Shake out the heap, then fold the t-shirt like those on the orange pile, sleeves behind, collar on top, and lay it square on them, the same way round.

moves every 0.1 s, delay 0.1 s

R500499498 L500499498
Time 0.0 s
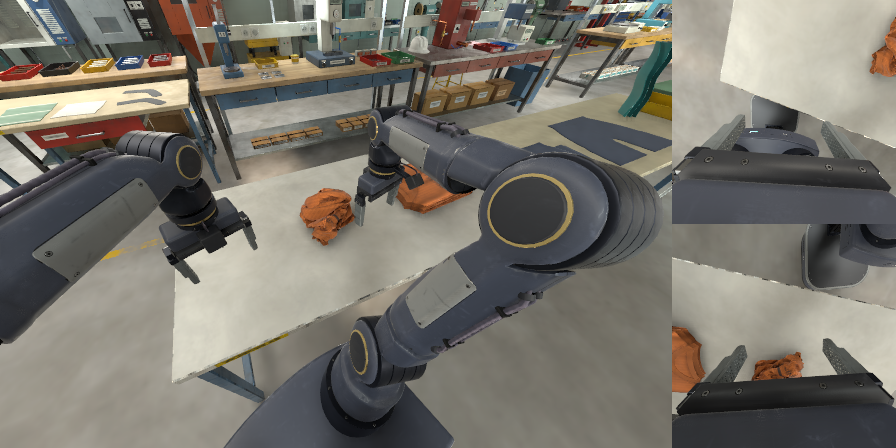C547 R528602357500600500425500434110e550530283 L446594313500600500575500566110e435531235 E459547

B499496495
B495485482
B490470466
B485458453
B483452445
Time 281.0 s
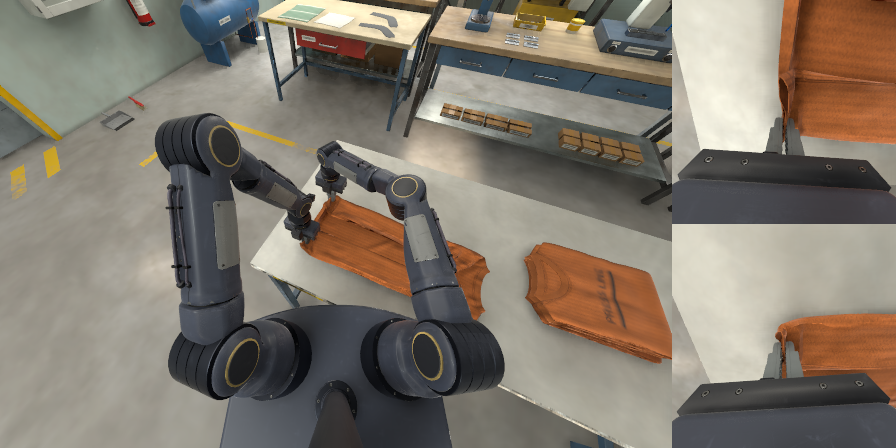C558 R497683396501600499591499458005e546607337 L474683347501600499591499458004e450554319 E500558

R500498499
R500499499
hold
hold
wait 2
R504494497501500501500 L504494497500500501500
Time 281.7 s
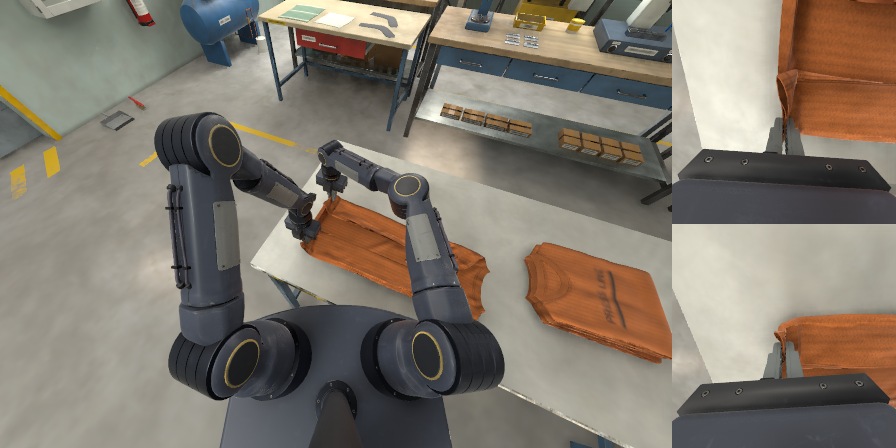C558 R497682396500600499591500458005e547606337 L474682347500600499591500458004e450554319 E500558

R508488495 L508488495
R513480493501500502500 L513481492501501502500
R516476491 L516477491502500502500
R518475491501500502500e528485497 L517475491501500502500
R517475491501500502500e527487496 L516475491501500502500
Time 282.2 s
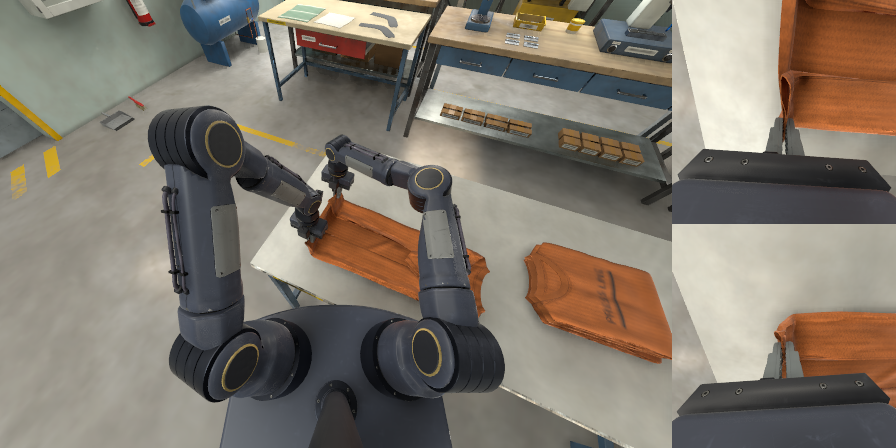C558 R502674393498600501591502458005e557599337 L479674344498600501591503458004e454548314 E500558

R517474491501500502500 L517474491501500502500
R516474490501500502500 L517475491501500502500
R516474490500500502500 L517475491501500502500
R517474491500500502500 L516475491501500502500
R517474491501500502500 L516474491501500503500
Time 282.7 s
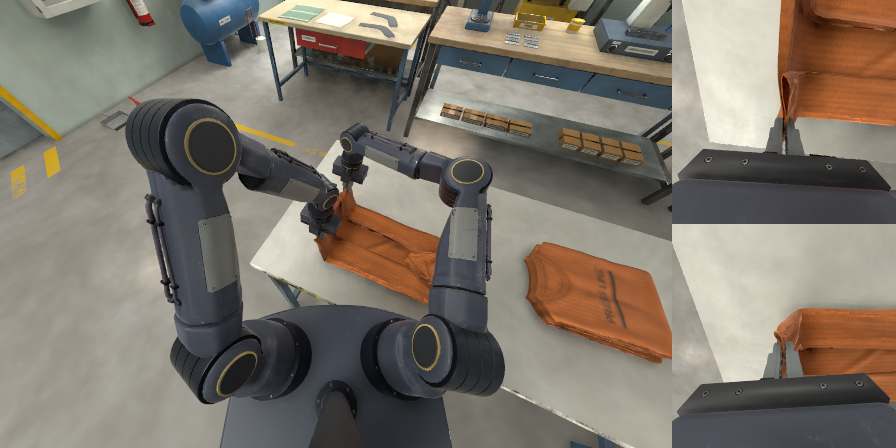C558 R512659388494600503591507458005e571590334 L490659339494600503590507458004e458540304 E500558

R516475491501500502500 L517474491
R517474491501500502500 L517475490501500502500
R517475491501500502500e520490489 L516476491501500502500
R517474490501500502500 L517474491501500502500
R516476491500500502500 L516475491501500502500
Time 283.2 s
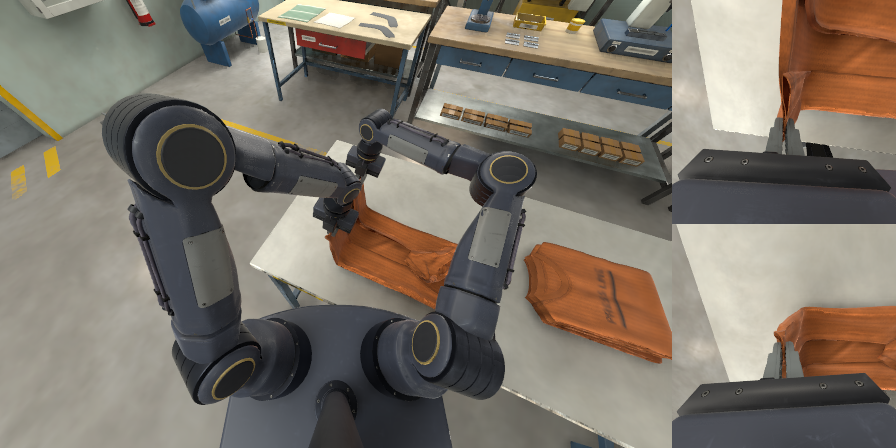C558 R522645384489599506590512458005e583581327 L499645335489599505590512458004e460534295 E500558

R512480493500500502500 L512481492
R508485494 L509486495500500501500
R504492496 L504492497500500501500
hold
R499499499
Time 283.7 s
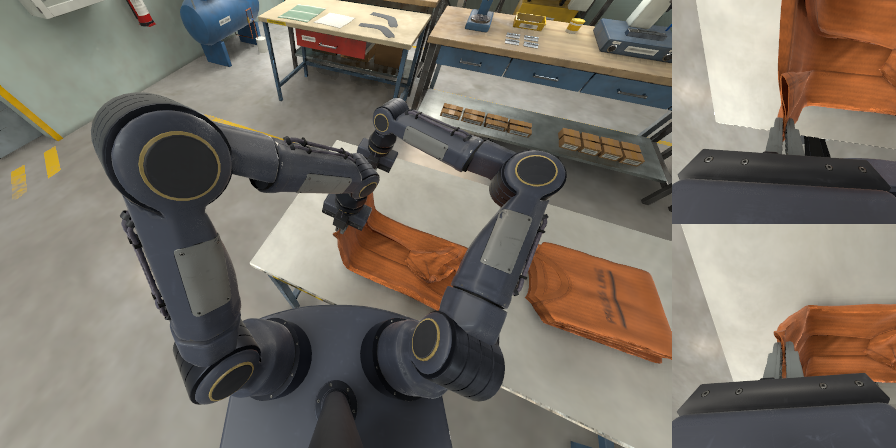C558 R527637381487599506590514458005e589576322 L504637332487599506590514458004e461532291 E500558

hold
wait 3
R498499500 L498500499
hold
R499500499 L499499499
hold
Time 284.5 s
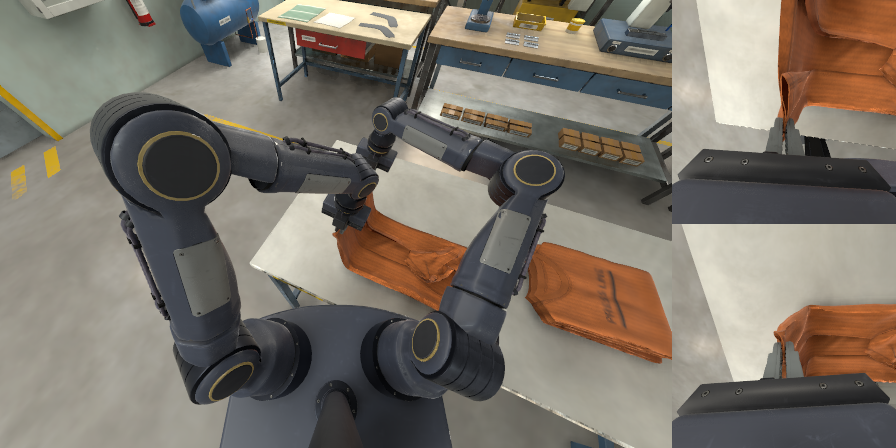C558 R527637382487599506590514458005e589576322 L504637332487599506590514458004e461532291 E500558

hold
hold
hold
B499498501
B495490501
B490480500
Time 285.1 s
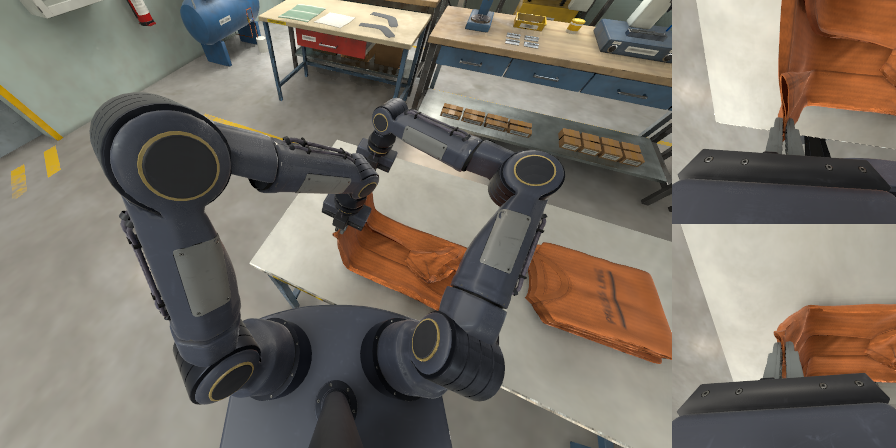C558 R527637381487599506590514458005e589576322 L504637332487599506590514458004e461532291 E500558

R503498497501500501500 B486469500
B482460500
B478453500
B475447500
B474444500
